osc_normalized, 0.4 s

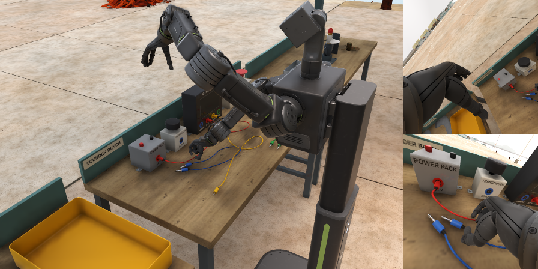R 529 39 40, 17 37 -91, 91 -42 0, 14, tips 14 21 91, 14 58 92, 5 37 62, -9 34 56, -18 33 50. L 528 212 535, 0 0 -100, -100 0 0, 81, tips 13 10 103, 18 -89 104, 3 -90 105, -11 -90 102, -24 -88 86. Base. Camera -293 1161 973, 49 -71 -50, -83 -55 -3

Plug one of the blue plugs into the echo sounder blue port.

[0.055, 0.065, -0.197, -0.001, 0.001, -0.014, 0.66, 0.000, 0.000, 0.000, 0.000, 0.000, 0.000, 0.000, 0.000, 0.000, 0.000, 0.000, 0.000, 0.000, 0.000, 0.000, 0.001, 0.003, -0.001, 0.000, 0.000, 0.000, -1.00, 0.000, 0.000, 0.000, 0.000, 0.000, 0.000, 0.000, 0.000, 0.000, 0.000, 0.000, 0.000, 0.000, 0.000, 0.000, 0.000, 0.000, 0.000]
